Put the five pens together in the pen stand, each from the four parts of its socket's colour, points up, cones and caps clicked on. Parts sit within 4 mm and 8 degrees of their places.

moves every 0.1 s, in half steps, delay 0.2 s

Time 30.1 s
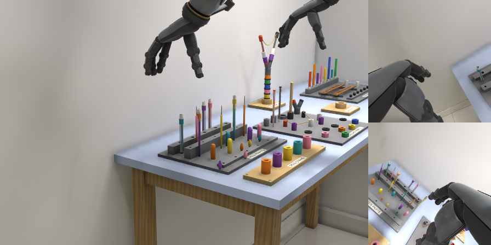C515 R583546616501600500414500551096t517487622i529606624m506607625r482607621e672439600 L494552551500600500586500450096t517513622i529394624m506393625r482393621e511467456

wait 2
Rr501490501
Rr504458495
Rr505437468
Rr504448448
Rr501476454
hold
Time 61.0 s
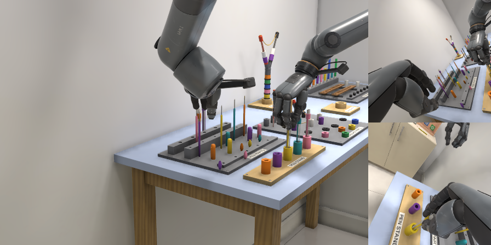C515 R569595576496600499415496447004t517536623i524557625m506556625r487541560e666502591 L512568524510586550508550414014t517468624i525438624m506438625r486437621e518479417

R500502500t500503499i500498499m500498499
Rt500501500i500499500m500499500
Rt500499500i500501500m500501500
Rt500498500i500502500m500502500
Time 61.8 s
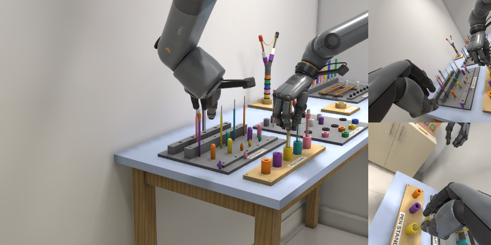C515 R569595576496600499415496447010t517533624i525560625m506559625r487541560e666502591 L512568524510586550508550414014t517468624i525438624m506438625r486437621e518479417

Rr500499505
R500498500r500500504
R500480500
R500458500
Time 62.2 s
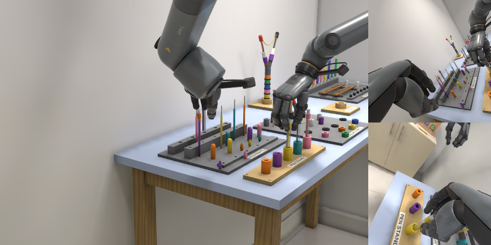C515 R569595576496600499415496447020t517529624i525565625m506565625r487540565e666502591 L512568524510586550508550414014t517468624i525438624m506438625r486437621e518479417

R497446503500502500500r500500501
R494446506500506500500
R481452519500512500500
R465460534500520500500
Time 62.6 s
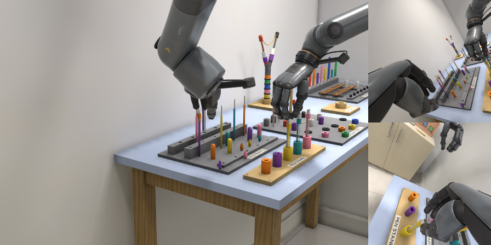C515 R568584577496600500414496448020t517529624i525565625m506565625r487540566e669497593 L512568523510586550508550414014t517468624i525438624m506438625r486437621e518479417

R448472548499528498500
R437482560499532498500
R433490565499534498500
R433498565500534500500
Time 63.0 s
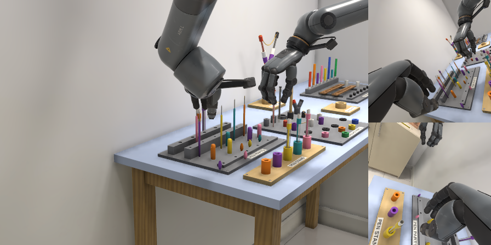C515 R558578587497600500406497466020t517529624i525565625m506565625r487540567e665500593 L512568524510586550508550414014t517468624i525438624m506438625r486437621e518479417

R432504564500532500500
R432504564500534500500
R432506564500534500500
R432510564500534500500
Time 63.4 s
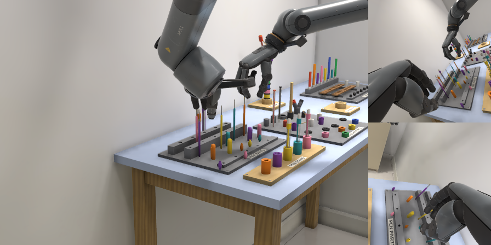C515 R543578601498600500400498491020t517529624i525565625m506565625r487540567e653508591 L512568524510586550508550414014t517468624i525438624m506438625r486437621e518479417

R434510563502534499500
R435510565502534499500
R434510563502532499500
R435512560502532499500
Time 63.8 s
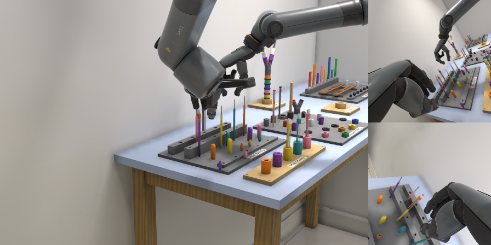C515 R529580615499600500401499517020t517529624i525565625m506565625r487540567e637512588 L512568524510586550508550414014t517468624i525438624m506438625r486437621e518479417

R444512554500528500500
R453510544500522500500
R467510534502518499500
R478510522502512499500
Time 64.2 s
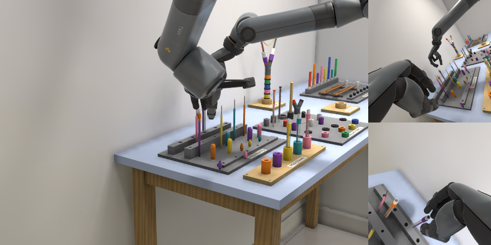C515 R516582627500600499407500537020t517529624i525565625m506565625r487540567e619512585 L512568524510586550508550414014t517468624i525438624m506438625r486437621e518479417

R489506512502506499500
R497502503
hold
hold
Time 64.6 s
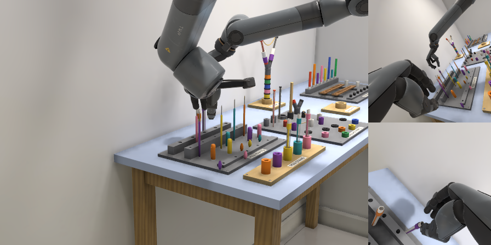C515 R513584630500600500409501542020t517529624i525565625m506565625r487540567e613510583 L512568523510586550508550414014t517468624i525438624m506438625r486437621e518479417

R502514499
R502530499501500502500
R499534498
R498534501t500503500i500497500m500497500
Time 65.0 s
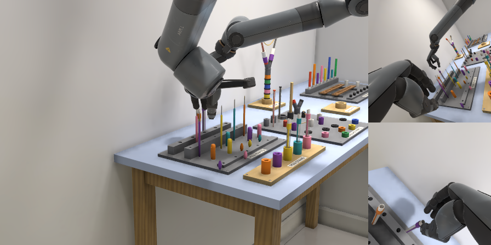C515 R514587630500600500409500542020t517529624i525565625m506565625r487540567e612511582 L512568524510586550508550414014t517468624i525438624m506438625r486437621e518479417

R500534500t500505500i500495500m500495500
R502532499t500505500m500495500
R500518500t500505500i500495500m500494500
R500506500t500505500i500495500m500494500
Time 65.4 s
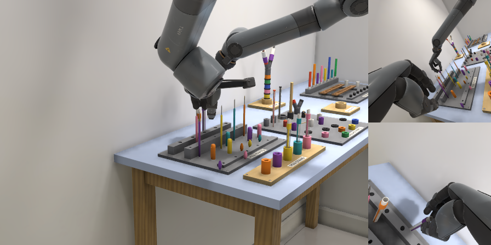C515 R514595630499600500409500542011t517533624i525561625m506560625r487540567e606510580 L512568524510586550508550414014t517468624i525438624m506438625r486437621e518479417

Rt500505500i500495500m500494500
Rt500499500i499494500m500500499
Rt500502499i500497500m500498499
Rt501507498i500498499m500496498r500500499
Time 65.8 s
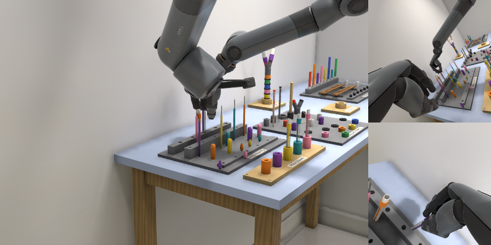C515 R514595630499600500409499542006t517534624i524556625m506558625r487540567e605510579 L512568523510586550508550414014t517468624i525438624m506438625r486437621e518479417

Rt501509498i500500499r500500497
Rt501507498
Rr500500497
Ri500498499r500500498
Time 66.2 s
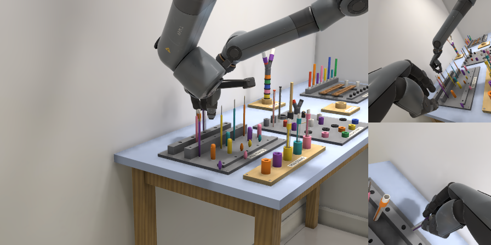C515 R514595630499600500409499542005t517536624i524557625m506557625r487540564e606510579 L512568524510586550508550414014t517468624i525438624m506438625r486437621e518479417

Rt500505499r500501498
hold
R500496500
R500476500
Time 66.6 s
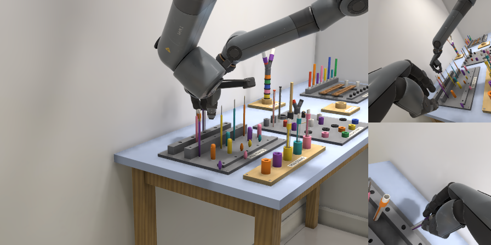C515 R514595630499600500409499542005t517535624i524556624m506557625r487541562e606510579 L512568524510586550508550414014t517468624i525438624m506438625r486437621e518479417

R501454497t500506498r500500499
R508446491500494500500
R515448481500488500500
R531456459500480500500t500506498i500497499
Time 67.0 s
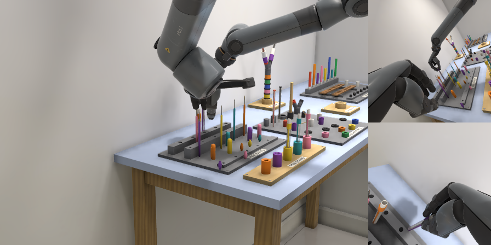C515 R514587629499600500409499541004t517536624i524556624m506557625r487541561e613511582 L512568523510586550508550414014t517468624i525438624m506438625r486437621e518479417

R546468435500472500500m500496498r500500499
R557480421498466501500e592506519
R561490415498464501500e585498517
R563498413498462501500
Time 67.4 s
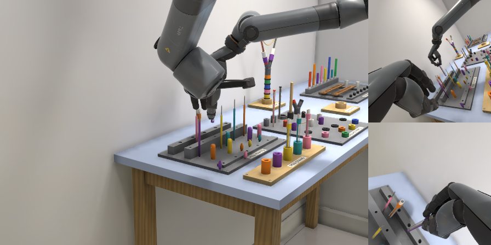C515 R523579617499600501403499522004t516536624i524556624m506557625r487541560e631514586 L512568524510586550508550414014t517468624i525438624m506438625r486437621e518479417

R561504414498462501500
R561508414497462499500
R561508414497462499500
R561508414498462501500
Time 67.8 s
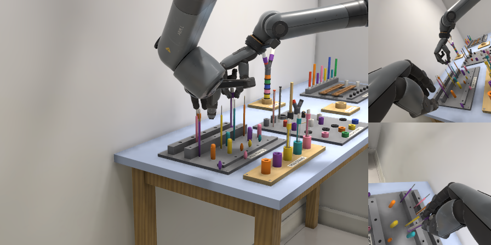C515 R536579598498600500400498494004t516536624i524556624m506557625r487541560e647512588 L512568524510586550508550414014t517468624i525438624m506438625r486437621e518479417

R561510414498464501500
R561510414498464501500
R558510419498464501500
R550508427500468500500
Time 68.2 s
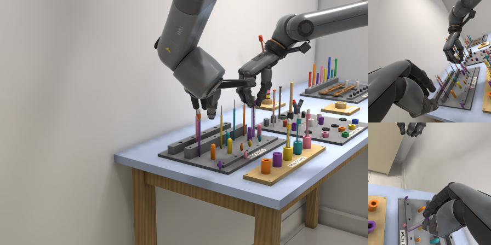C515 R549581579498600499406498467004t516536624i524556624m506557625r487541560e657508589 L512568524510586550508550414014t517468624i525438624m506438625r486437621e518479417

R540506441499474498500
R530506457497482499500
R521504472498488501500
R510500486
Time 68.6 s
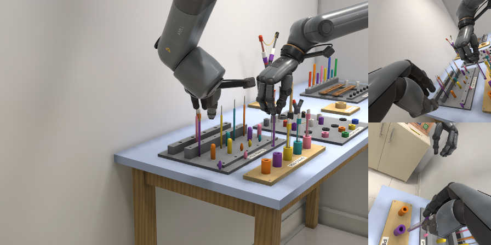C515 R558582566498600498414498449004t516536624i524556624m506557625r487541560e662505590 L512568523510586550508550414014t517468624i525438624m506438625r486437621e518479417

hold
hold
hold
R500506500503500501500
R501512497507500502500
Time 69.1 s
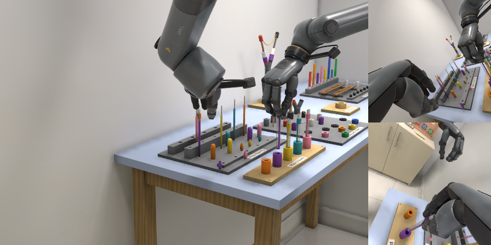C515 R560582564498600498415497447004t516536624i524556624m506557625r487541560e663505590 L512568524510586550508550414014t517468624i525438624m506438625r486437621e518479417

R501516497
R500514500
R500514500
R500514500
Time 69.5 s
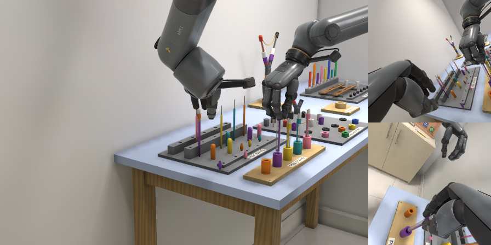C515 R560585564497600501415498447004t516536624i524556624m506557625r487541560e663507589 L512568523510586550508550414014t517468624i525438624m506438625r486437621e518479417

R500518500
R500522500
R500528500
R500530500
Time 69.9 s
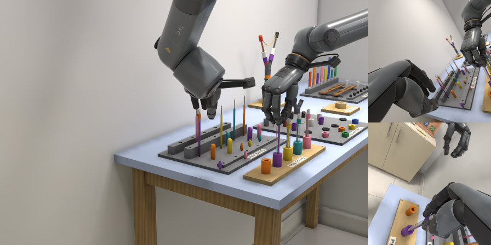C515 R560589564497600501415498447004t516536624i524556624m506557625r487541560e662508588 L512568524510586550508550414014t517468624i525438624m506438625r486437621e518479417

R500524500
R500514500t501507499
R500506500
hold
